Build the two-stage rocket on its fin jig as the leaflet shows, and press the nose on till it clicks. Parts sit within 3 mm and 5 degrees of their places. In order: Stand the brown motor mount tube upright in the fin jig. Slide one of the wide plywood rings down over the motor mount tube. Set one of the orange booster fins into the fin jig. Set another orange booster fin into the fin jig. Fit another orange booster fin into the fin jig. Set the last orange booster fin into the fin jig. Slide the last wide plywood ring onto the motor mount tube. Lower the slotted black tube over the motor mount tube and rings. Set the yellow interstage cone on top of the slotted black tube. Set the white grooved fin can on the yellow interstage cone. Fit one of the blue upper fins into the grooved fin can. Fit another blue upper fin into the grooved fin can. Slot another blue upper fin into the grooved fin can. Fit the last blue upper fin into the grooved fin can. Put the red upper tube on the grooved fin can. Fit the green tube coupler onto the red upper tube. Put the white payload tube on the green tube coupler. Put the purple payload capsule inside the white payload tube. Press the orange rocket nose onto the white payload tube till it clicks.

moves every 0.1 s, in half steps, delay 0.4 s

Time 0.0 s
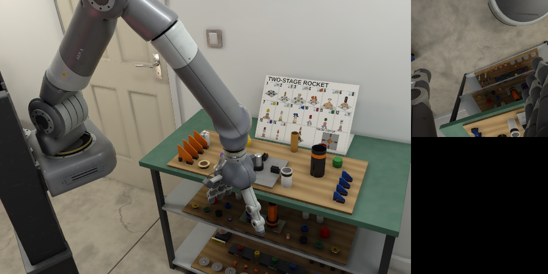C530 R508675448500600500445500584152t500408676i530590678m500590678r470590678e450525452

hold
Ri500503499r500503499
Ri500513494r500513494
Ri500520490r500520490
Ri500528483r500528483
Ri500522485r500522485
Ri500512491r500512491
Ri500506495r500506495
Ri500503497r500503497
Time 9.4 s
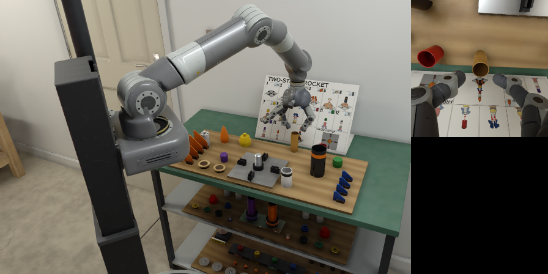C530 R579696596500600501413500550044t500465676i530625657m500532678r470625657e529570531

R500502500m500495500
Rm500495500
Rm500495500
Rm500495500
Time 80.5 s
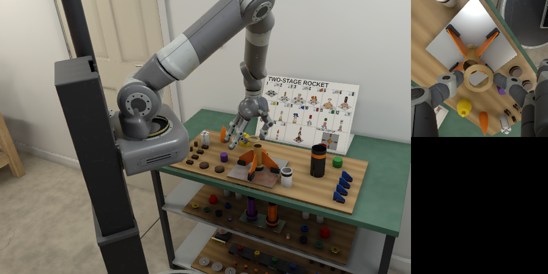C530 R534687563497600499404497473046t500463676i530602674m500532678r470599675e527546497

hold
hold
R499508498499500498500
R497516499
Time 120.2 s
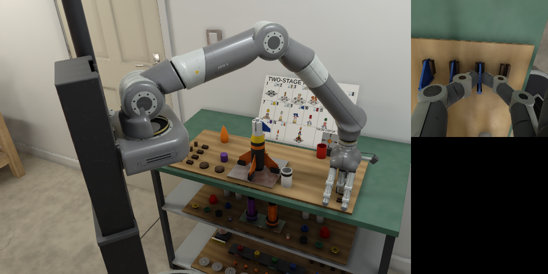C530 R606718518500600500451500413000t500488676i530619662m500511679r470625657e538577513

R500480500t500517492i500494504r500492506
R498460501i500494504r500492505
R483432511500490500500i500492505r500492505
R466412525498478501500r500492505
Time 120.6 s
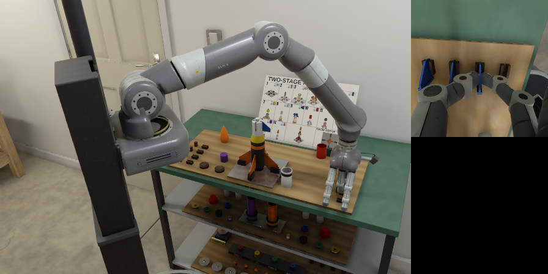C530 R606718518500600500451500413000t500489675i530616664m500509677r470618662e538577513

R443410545498462501500i500495503r500492505
R424422560496450502500i500496502r500492505
R415428565496444502500e442416518
R413428566496442502500e440420515
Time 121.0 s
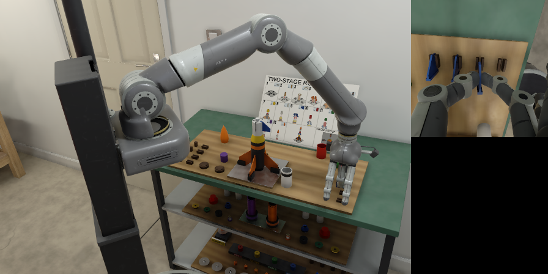C530 R604707520501600500456501410000t500489675i530606671m500509677r470607670e533564514

R415428565496442502500i500497501e437426514
R415428565496442500500e434432513
R413430566494442501500i500496501e432436510
R413428566496442502500i500496502
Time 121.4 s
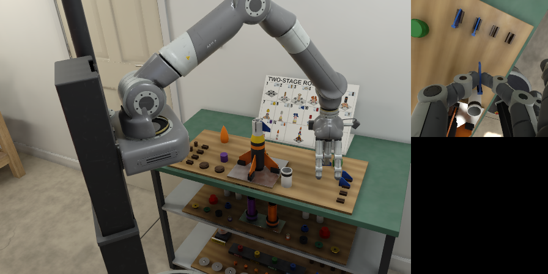C530 R590691531501600499487499401000t500489675i530601674m500509677r470599675e524549517

R415428565496444502500
R415428565496444500500
R413430566496442500500
R415434565497442499500
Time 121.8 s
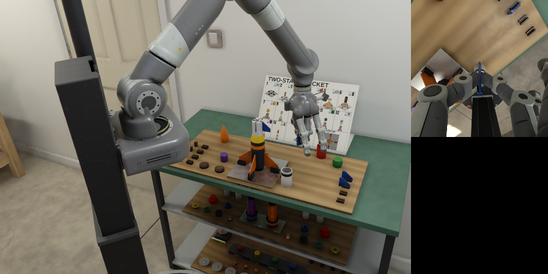C530 R571675545503600496530496405000t500489675i530598675m500509677r470598675e509533520

R424456558497448499500
R436484549498456501500
R462514530498474501500
R488530511
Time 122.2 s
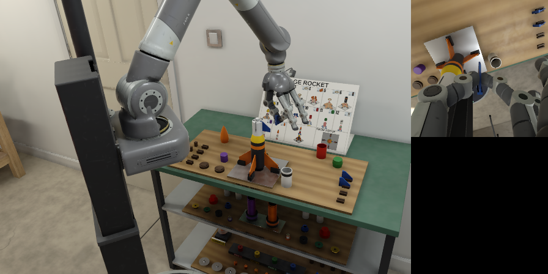C530 R550658561506600495572492431000t500489675i530595676m500509677r470598675e489519519

R500524500
hold
hold
hold
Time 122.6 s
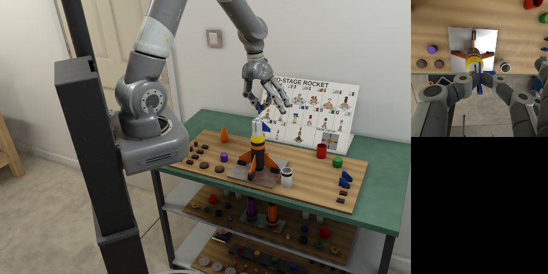C530 R539656570508600495588491453000t500489675i530595676m500509677r470598675e487518521

R500502500501498502500
R500506500502496504500
R500506500502496504500
R500506500
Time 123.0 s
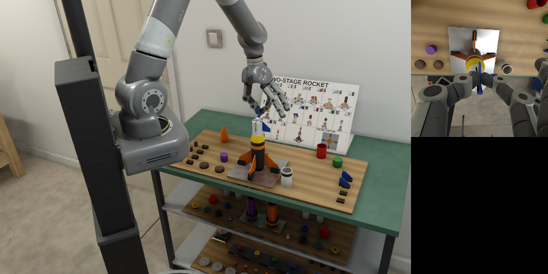C530 R539658570508600496587491452000t500489675i530595676m500509677r470598675e487519522

R498506501
R498506501
R500506500
hold
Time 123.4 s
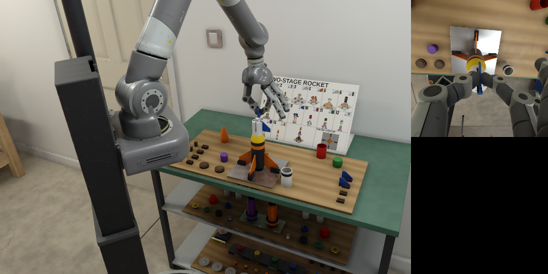C530 R539659570506600497589493454000t500489675i530595676m500509677r470598675e489519521

hold
R499504498
hold
R499500498
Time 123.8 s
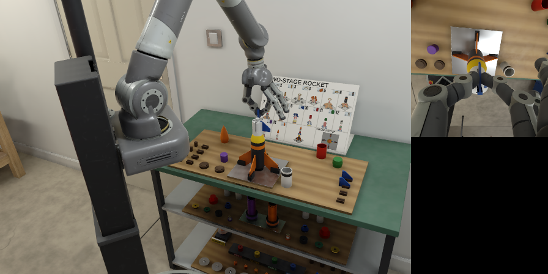C530 R539660571506600497589493454000t500490675i530595676m500509677r470598675e489520522

R499494498
R502496499
R502500499
R502504499
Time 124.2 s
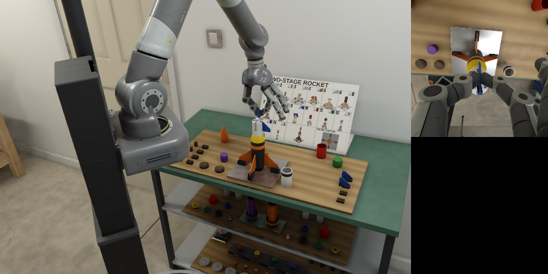C530 R538660570506600497589493454000t500490675i530595676m500509677r470598675e489520522

R500506500
R500506500
hold
R500502500
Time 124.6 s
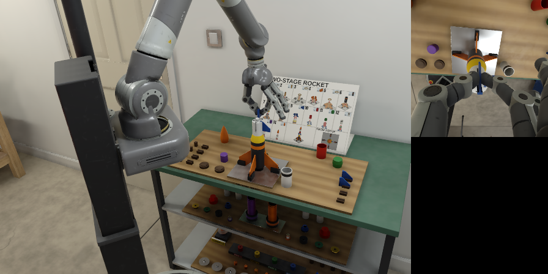C530 R539660570506600497589494454000t500489675i530595676m500509677r470598675e489520521

hold
hold
hold
R500506500
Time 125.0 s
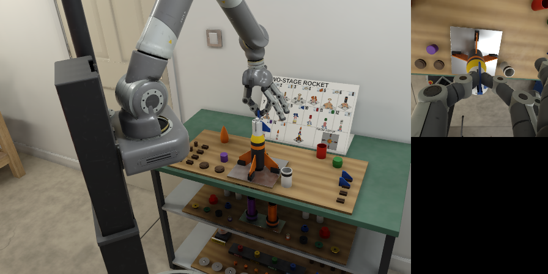C530 R539661570506600497589493454000t500489675i530595676m500509677r470598675e489520522

R500516500500502500500
R500530500498504501500
R501540502500504500500
R501534502
R500522500500502500500
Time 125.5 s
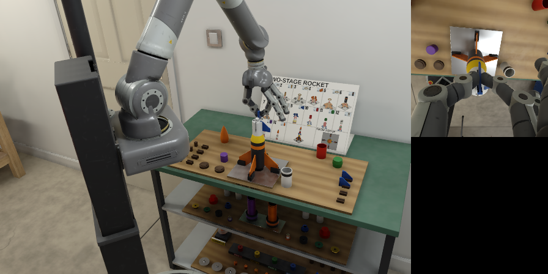C530 R539663570506600497588494454000t500489675i530595676m500509677r470598675e490521523

R499510498
hold
hold
Rt500513495m500479490
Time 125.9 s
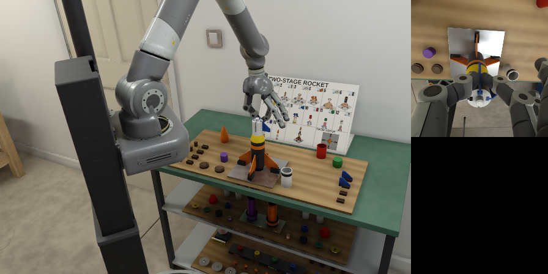C530 R539670571505600496587494452000t500489675i530595676m500509677r470598675e493524526

Rt500504498m500492497
Rt500499500m500501500
Rt500498500m500502500
Rt500497500m500503500
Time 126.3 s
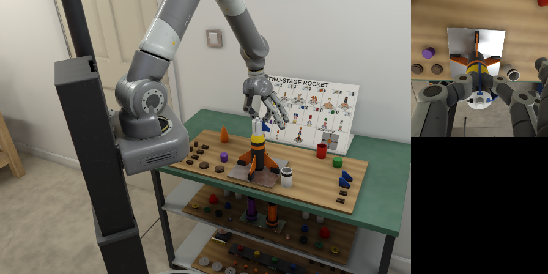C530 R539670570505600496587494451000t500489675i530595676m500509677r470598675e493524526

Rt500496500m500503500
Rt500494500i500514492m500505500r500513492
Ri500520488m500504500r500519488
Ri500520487r500520487
